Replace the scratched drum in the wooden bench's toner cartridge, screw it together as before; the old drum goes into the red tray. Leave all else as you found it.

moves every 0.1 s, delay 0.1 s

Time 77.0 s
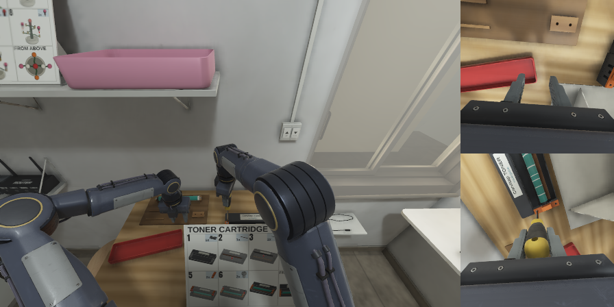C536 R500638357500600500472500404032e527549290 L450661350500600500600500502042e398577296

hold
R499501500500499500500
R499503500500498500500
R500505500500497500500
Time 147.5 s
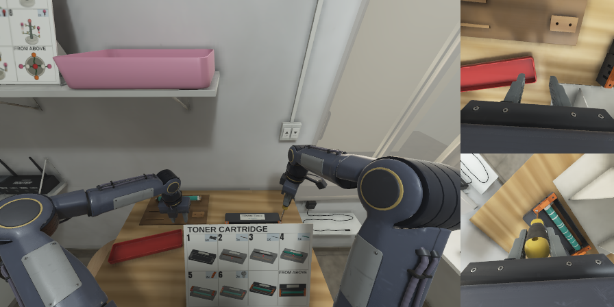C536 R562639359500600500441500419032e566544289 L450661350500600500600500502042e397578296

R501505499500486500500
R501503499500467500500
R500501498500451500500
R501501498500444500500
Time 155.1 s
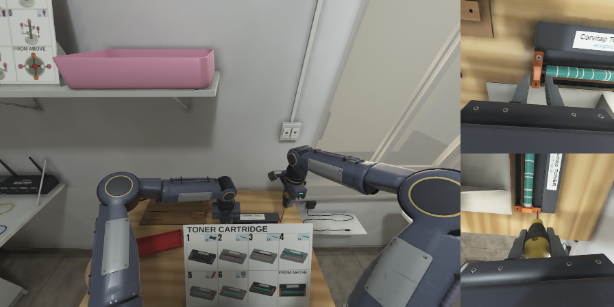C536 R562640359500600500461500592032e590553291 L499669350500600500600500502026e429586323

R500499498500447500500
R500496498500470500500
R500491499500493500500
R500485499500502499500
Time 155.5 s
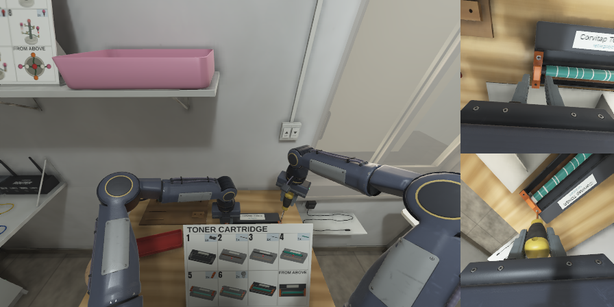C536 R562639358499600500416499555032e592554290 L499669349500600500600500502026e429586323

R500481497500503499500
R506481492500505500500
R514484486500510500500
R524491476500517500500
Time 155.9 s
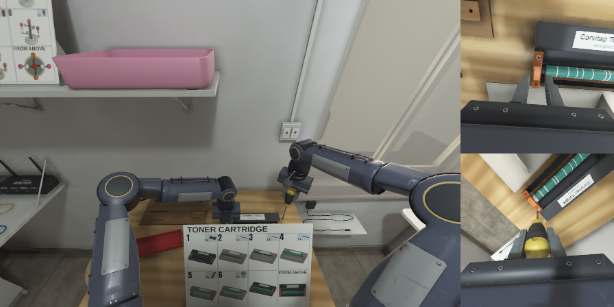C536 R564632356500600500420500560032e592551285 L499669349500600500600500502026e429586323

R532497467500522500500
R539500461500526500500
R539500461500527500500
R537500463500526500500
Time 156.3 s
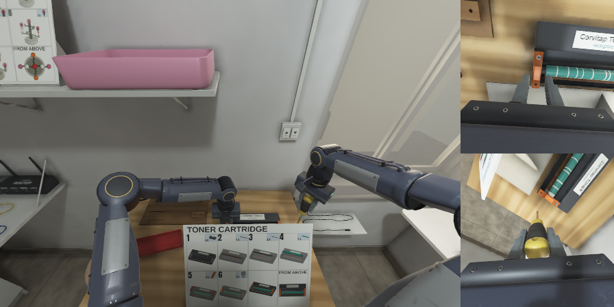C536 R578631343500600500445500583032e591544268 L499669350500600500600500502026e429586323

R534499465500524500500
R525499473499518500500
R517499482499512499500
R508500491500506499500
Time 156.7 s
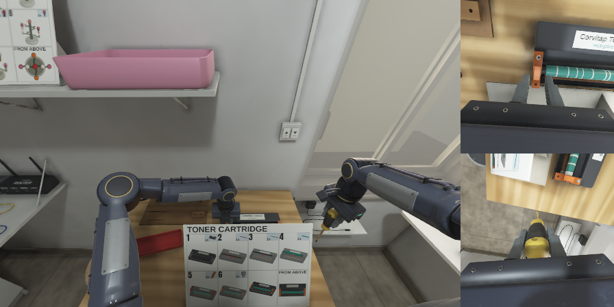C536 R591631330499600500474500596032e588541258 L499669350500600500600500502026e429586323

R502499496
hold
R499499499500500500500
hold
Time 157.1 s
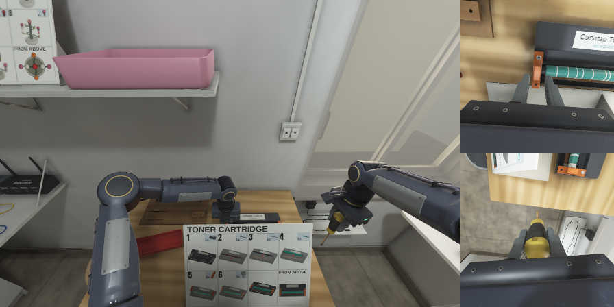C536 R593631329500600500477500597032e587541257 L499669350500600500600500502026e429586323

hold
L499499499
R499499500 L498499499
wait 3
L500507499
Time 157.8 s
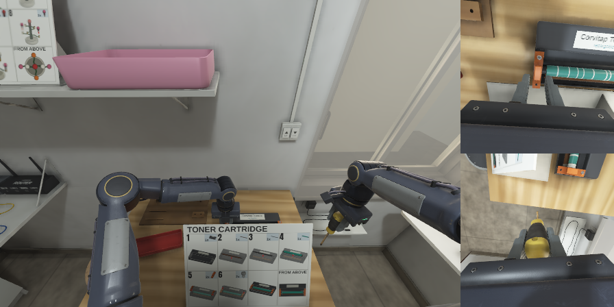C536 R593631329500600500477500597032e587541257 L499669350500600500600500502026e429586323

L500516499
L500520498
L500518498
L500510499
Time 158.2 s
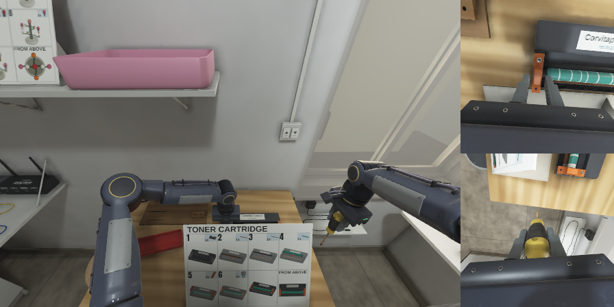C536 R593631329500600500477500597032e587541257 L499675349500600500600500502026e430590325

L499503499
hold
L499499499500500500482
hold
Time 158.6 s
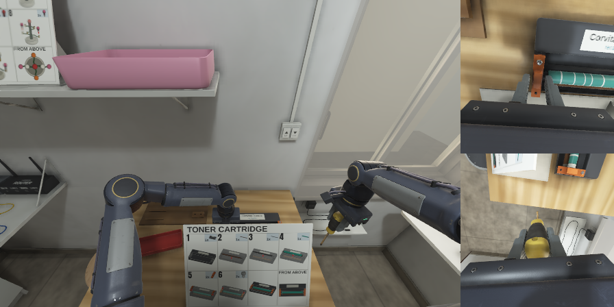C536 R593631329500600500477500597032e587541257 L499677349500600500600500502026e430590325

hold
hold
hold
hold
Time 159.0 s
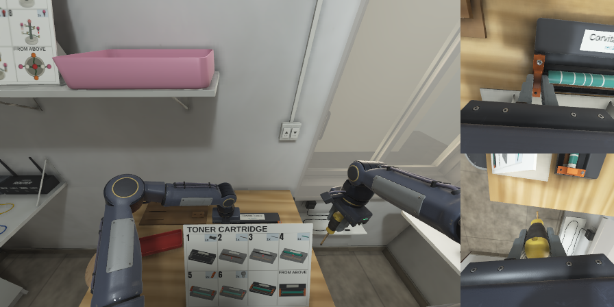C536 R593631329500600500477500597032e587541257 L499677349500600500600500502013e430590325

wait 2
L500495499
L500490499
L499487499e498497498
L499488499e498499499
hold
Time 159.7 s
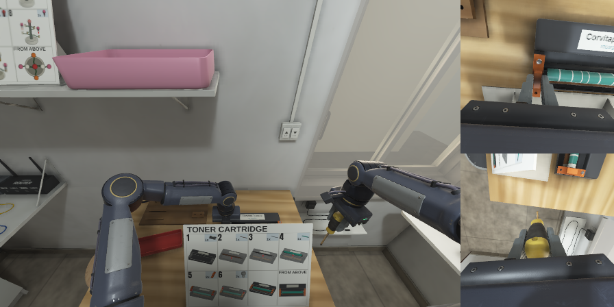C536 R593631329500600500477500597032e587541257 L499673349500600500600500502013e429588324

L500497500
hold
hold
hold
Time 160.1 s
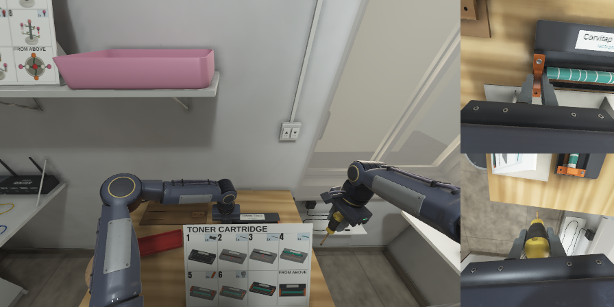C536 R593631329500600500477500597032e587541257 L499672349500600500600500502013e429588324

L501499504
L504499511
L507500519
L510500524
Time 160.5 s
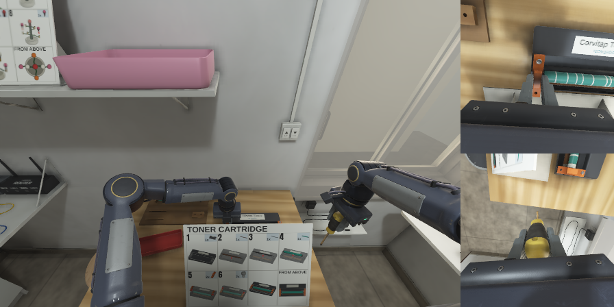C536 R593631329500600500477500597032e587541257 L501672354500600500600500502013e432590325

L511500526
L510500525
L508505520
L505510513
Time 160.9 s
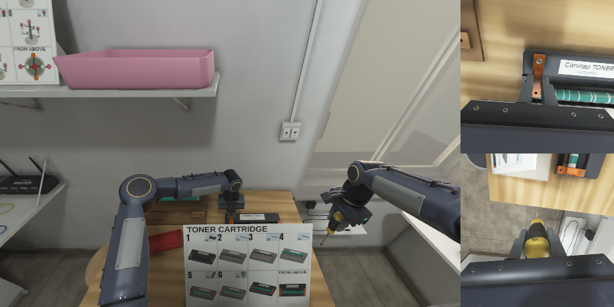C536 R593631329500600500477500597032e587541257 L505673365500600499600500502013e439594328

L502512505
L500511501501501500514
L499506500501500500513
L499502499500500500500
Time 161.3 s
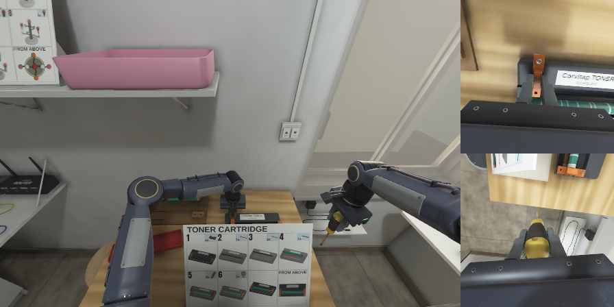C536 R593631329500600500477500597032e587541257 L506678367500600500600500502017e440597329

hold
L500499499
hold
hold
hold
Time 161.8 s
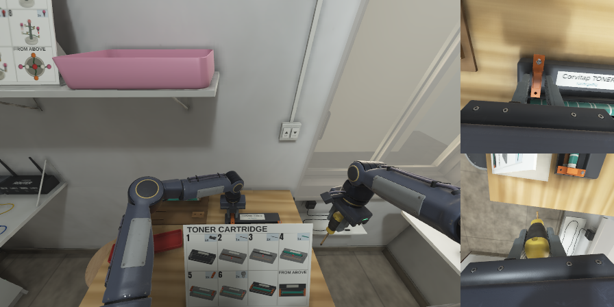C536 R593631329500600500477500597032e587541257 L506678367500600500600500501026e441597329

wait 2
L499490499
L501482498e499494498
L509478496e505494499
L519480493
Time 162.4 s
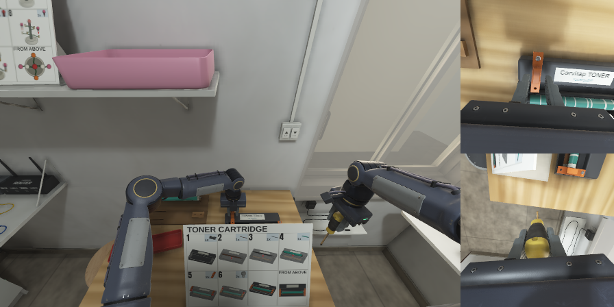C536 R593631329500600500477500597032e587541257 L508672366500600500600500501026e441594329

L534486489
L546495485
L553499483
L555499482e546508500
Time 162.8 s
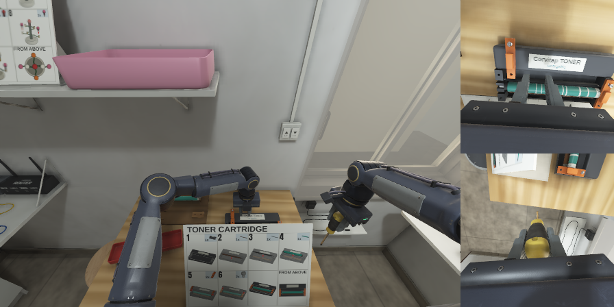C536 R593631329500600500477500597032e587541257 L526669361500600500600500501026e456594329

L555499482e547510497
L555499482e550508493
L552499483e548509490
L547499484
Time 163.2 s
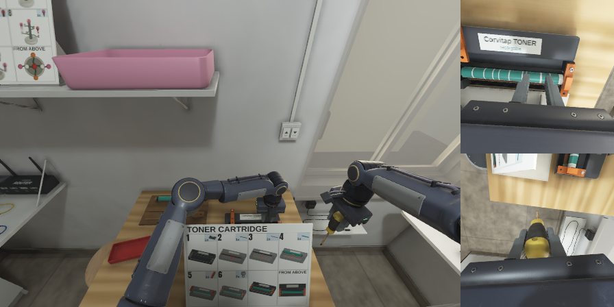C536 R592631329500600500477500597032e587541257 L550668354500600500600500501026e477597327

L536499487
L523499492
R498498499 L510499496
hold
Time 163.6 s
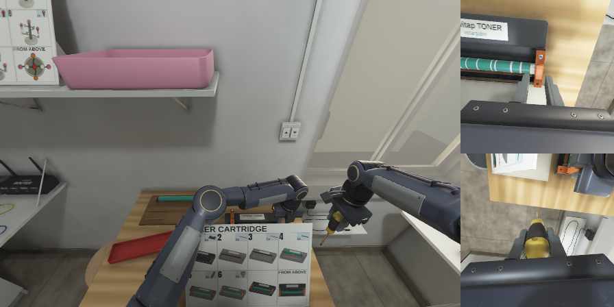C536 R592631329500600500477500597032e587541257 L561668350500600500600500501026e488600323

hold
hold
L500507500
L500516500
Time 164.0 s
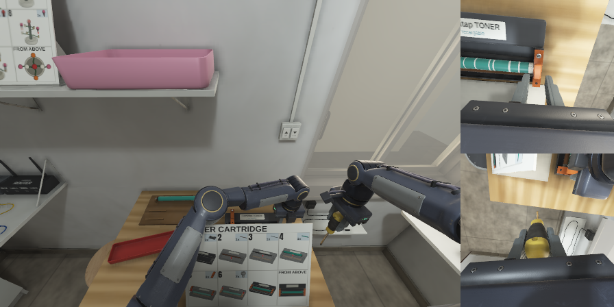C536 R592631329500600500477500597032e587541257 L561670350500600500600500501026e488600323

L499520499501499499500
L499518499
L499511499
L499503500
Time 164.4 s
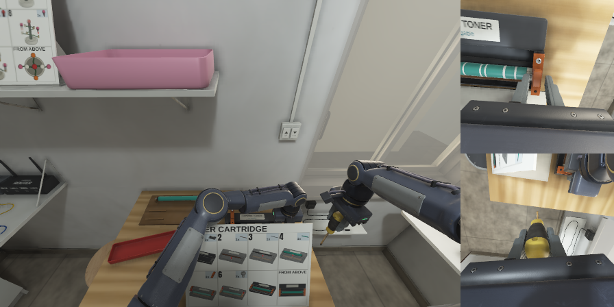C536 R592631329500600500477500597032e587541257 L561677350501600501600499502026e488603324

hold
L499499499500500500482
L499499499
hold
hold
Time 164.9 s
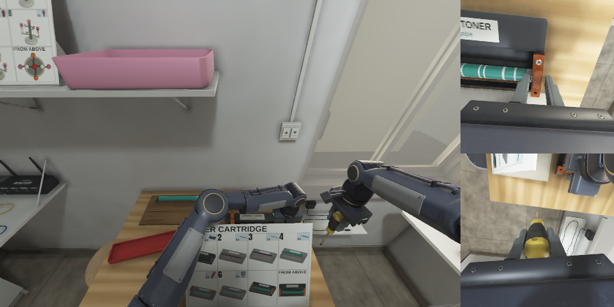C536 R592631329500600500477500597032e587541257 L561677351500600500600500502018e488603324

hold
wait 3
L499494499
L499489499
L499487499
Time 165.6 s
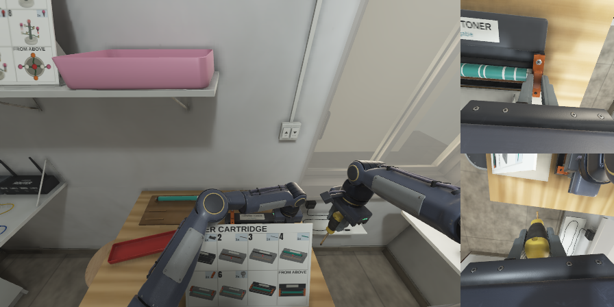C536 R592631329500600500477500597032e587541257 L561676351501600501600499502013e488602324

L499488499
hold
L499497499
hold
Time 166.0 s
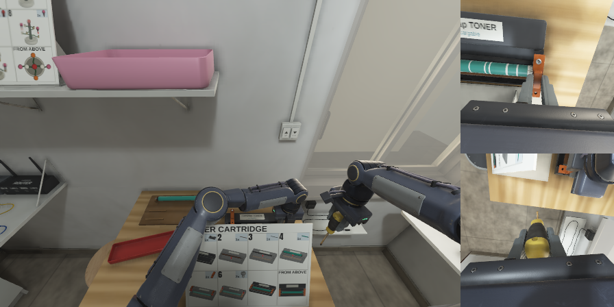C536 R592631329500600500477500597032e587541257 L561672351500600500600500502013e488601324

hold
L497499505
L494499512
L490499519
L488499523e498509503
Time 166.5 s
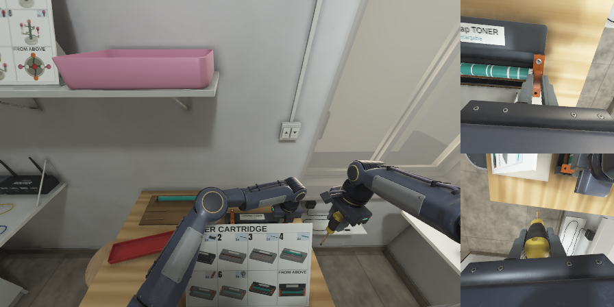C536 R592631329500600500477500597032e587541257 L560672354501600500600499502013e488602324

L487499526
L488501525
L491505519
L493510512
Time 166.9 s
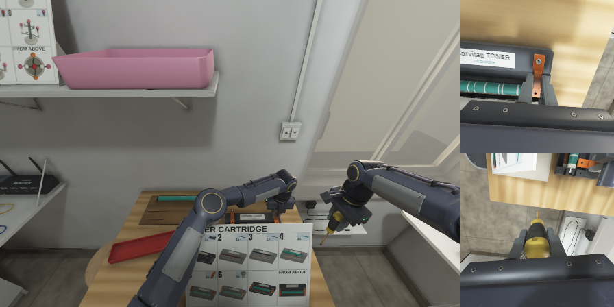C536 R592631329500600500477500597032e587541257 L555672365501600500600499502013e488605325

L496512506
L498511502501500500515
L499506499500500500513
L499501499
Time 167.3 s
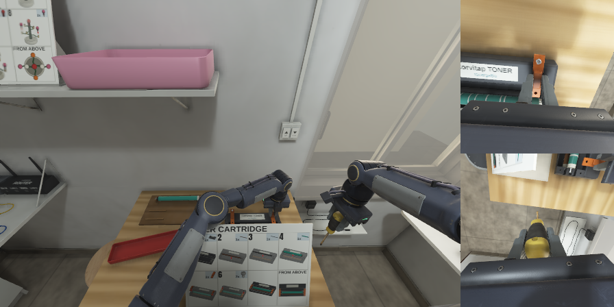C536 R592631329500600500477500597032e587541257 L554678368500600501600500502013e488608325

hold
hold
hold
hold
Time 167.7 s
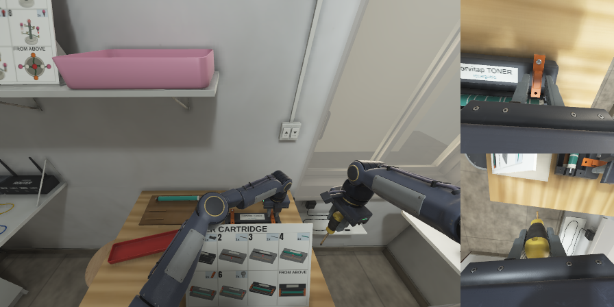C536 R592631329500600500477500597032e587541257 L554678368500600500600500502026e488608325

hold
R499497499 L499497499
R499490499e502492501 L499490499e500493500
R499481499e502483501 L499481499e500484500
R499475498e501478501 L499475499e500478500
R499475498e500478500 L499475499e500478500
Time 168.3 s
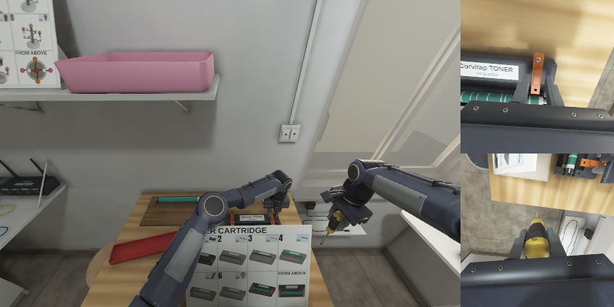C536 R592631329500600500477500597032e587540257 L554677368500600500600500502026e488607325

R499476499e500478501 L499476499e501478500
R499481499e502480503 L499481499e501481500
R498489499e502487504 L499489499e501489500
R499496499
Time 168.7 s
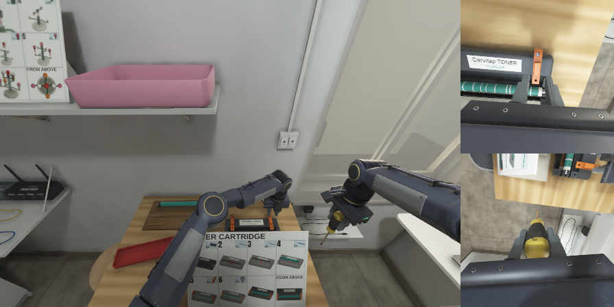C536 R592631329500600500477500597032e587541257 L554677368500600500600500502026e488608325

L499500499
hold
hold
L493499495501493500508
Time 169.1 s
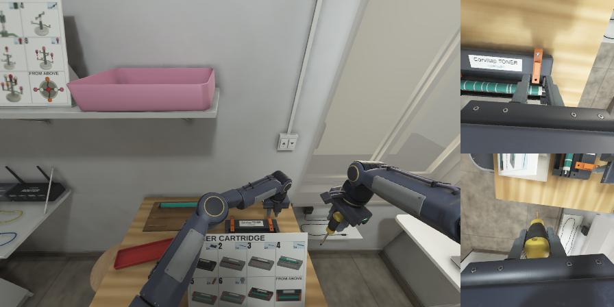C536 R592631329500600500477500597032e587541257 L554678368500600500600500502026e488609325

L486501492500485500500
L477502489500474500500
L469503485500463500500
L464504482500457500500
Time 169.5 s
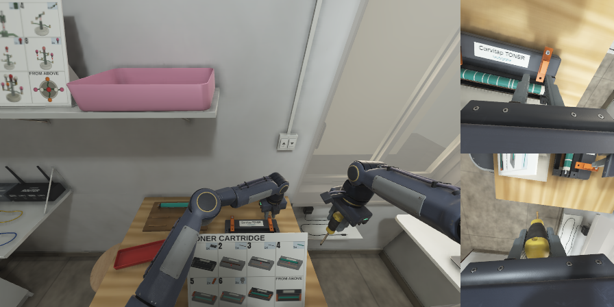C536 R592631329500600500477500597032e587541257 L547679364500600501595500531032e476603328

L462504481500455500500e461485506
L461504481499453500500
R499499499 L462504481499454500500
L464504481500455500500
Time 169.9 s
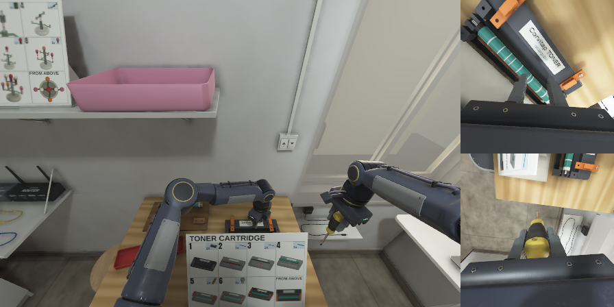C536 R592631329500600500477500597032e587541257 L531681356500600501555500584034e460595330

L467504483500459500500
L474503487499469500500
L482502491499478500500e486494498
L491500495500489500500
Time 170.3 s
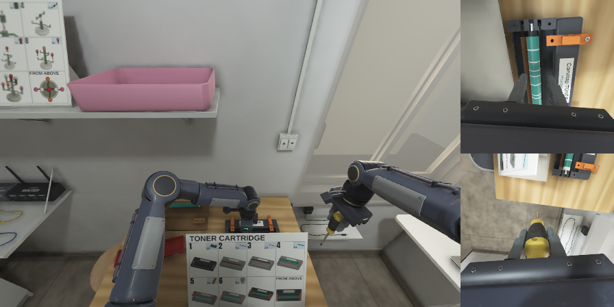C536 R593631329500600500477500597032e588541257 L519683350500600500504500600034e452589328

hold
hold
hold
L500506499
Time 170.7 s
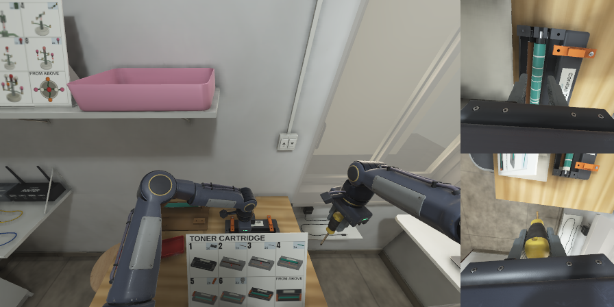C536 R593631329500600500477500597032e587541257 L517683349499600500498500600034e451589328

L500513500
L500520500
L500524500
L499522499
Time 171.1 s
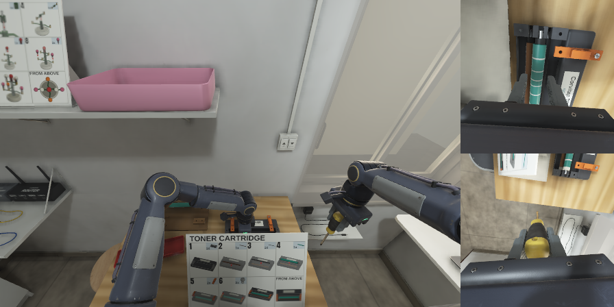C536 R593631329500600500477500597032e587541257 L518691350499600500498500600034e453593329

L499516500
L499508500
hold
hold
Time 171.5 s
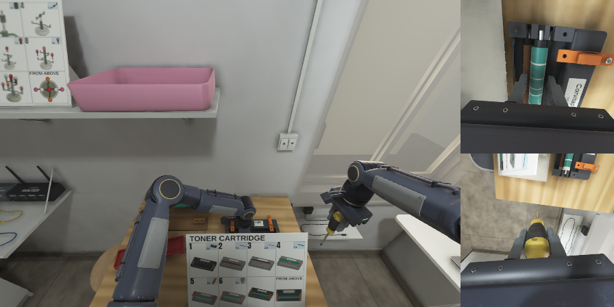C536 R593631329500600500477500597032e587541257 L518696350499600500498500600034e454596330

L499499499499500499485
hold
L499500499500500500500
hold
hold
